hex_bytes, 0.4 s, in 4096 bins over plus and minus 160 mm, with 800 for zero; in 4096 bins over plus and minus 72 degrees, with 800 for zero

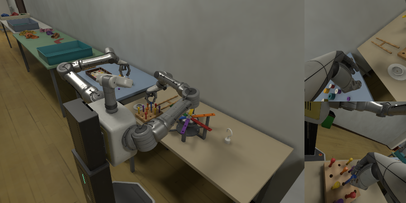R -14 830 1348, 0 100 0, -100 0 9, 11, tips 16 38 135, 25 66 136, 6 65 136, -11 43 68. L -235 704 1581, 0 100 0, -79 0 -61, 28, tips 15 -28 134, 26 -73 136, 7 -73 135, -11 -43 71. Base. Camera 952, 0 52 85, 100 1 0

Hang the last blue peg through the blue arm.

90B7694208017FF854FFF8008008008008008008008008008008008007FA803801800800800B98800800800800800800800800800800800800800800800
